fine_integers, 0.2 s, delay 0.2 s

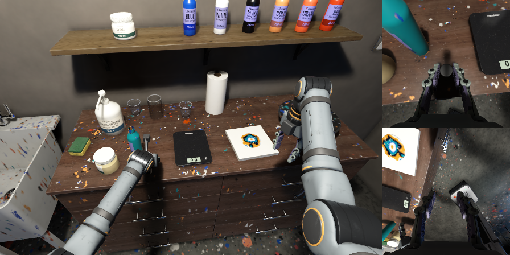R 648 -97 1125, 0 0 -100, -66 -75 0, 51. L 582 385 937, 59 26 -77, 40 -91 0, 29. Head 21 42. Camera 134 32 1622, 69 27 -67, 36 -93 0
64819,-9657,112467,29384,-10997,17,5096,58194,38544,93691,-27660,-5835,-10083,2949,3682,7339

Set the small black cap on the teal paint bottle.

64811,-9649,112478,29383,-10996,22,5096,58551,41563,102888,-27025,-7178,-9828,2437,3687,7338
